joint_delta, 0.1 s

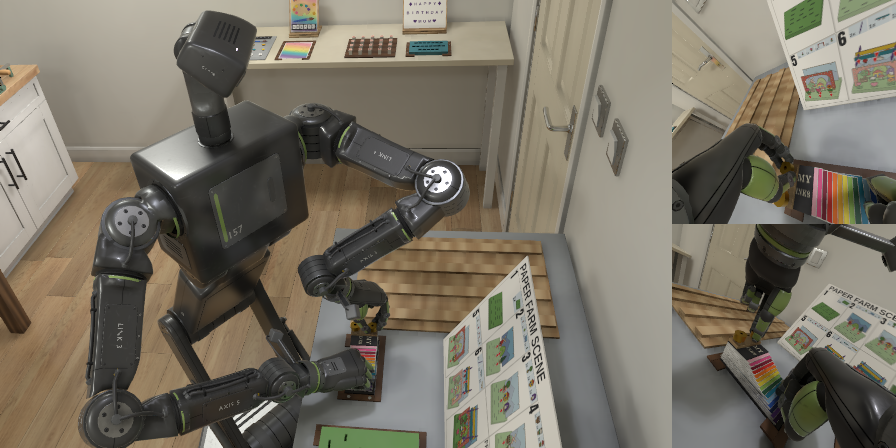R joints 49 40 -94 111 36 -14 26, 331 32 28, -1 42 -91, 41 83 38, 0, tips 21 44 80, 17 50 125, 6 44 74, -10 40 66, -22 38 60. L joints 87 11 -124 125 75 -100 -165, 282 128 68, 2 0 -100, -25 -97 -1, 10, tips 17 -35 124, 23 -60 126, 5 -61 125, -10 -43 56, -22 -42 51. Torso joints 469. Base. Camera 914 -488 1069, -59 51 -63, 69 72 -7

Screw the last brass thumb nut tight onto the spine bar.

R494494497489496496498500t500500500i498508501m500500500r500500500l500500500 L501500501502500500499490t495483493i499510496m501509496r500500500l501501500 B500500500
